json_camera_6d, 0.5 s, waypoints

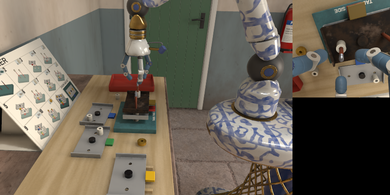R -32 -75 864, -2 89 45, -72 30 -62, 45, tips 0 -30 146, 26 15 146, -26 15 146. Base. Camera 487, 2 -89 -45
{"arm": {"position": [-0.032, -0.075, 0.864], "rotation": [0.689, 0.334, -0.643, -0.725, 0.297, -0.622], "gripper": 0.045, "thumb": [0.000, -0.030, 0.146], "index": [0.026, 0.015, 0.146], "middle": [-0.026, 0.015, 0.146]}, "base": [0.000, 0.000, 0.000]}

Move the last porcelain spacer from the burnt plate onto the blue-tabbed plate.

{"arm": {"position": [-0.033, -0.026, 0.889], "rotation": [0.689, 0.334, -0.643, -0.725, 0.297, -0.622], "gripper": 0.030, "thumb": [0.000, -0.022, 0.146], "index": [0.021, 0.012, 0.146], "middle": [-0.019, 0.011, 0.146]}, "base": [0.000, 0.000, 0.000]}
